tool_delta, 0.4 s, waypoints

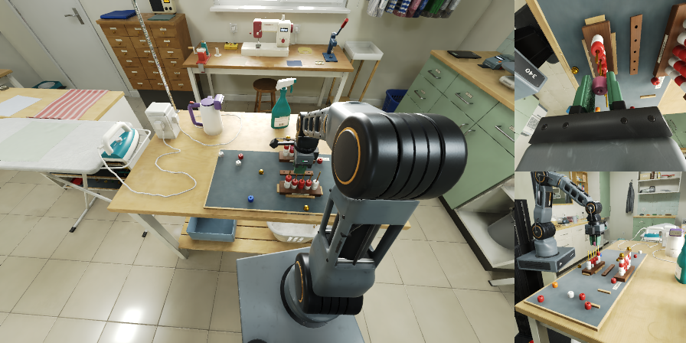R 153 513 440, 0 100 0, 6 0 100, 22. Base. Camera 672, 0 77 63, 100 0 0

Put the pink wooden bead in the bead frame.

R501501520500500501478 B500500500
